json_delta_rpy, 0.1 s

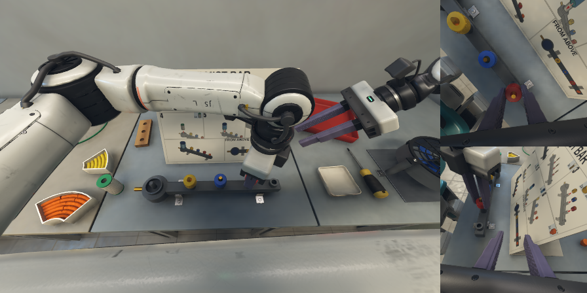R 406 -255 160, 9 68 -72, 99 -13 0, 45. L 307 -100 101, 0 0 -100, 86 -51 0, 33. Base. Head -3 54. Camera 143 -4 483, 59 -3 -81, -5 -100 0

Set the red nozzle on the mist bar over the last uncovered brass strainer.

{"left": {"position": {"x": 0.0, "y": 0.1, "z": -1.1}, "rotation": {"roll": 0.0, "pitch": 0.0, "yaw": 1.7}, "grip": 0.22}}
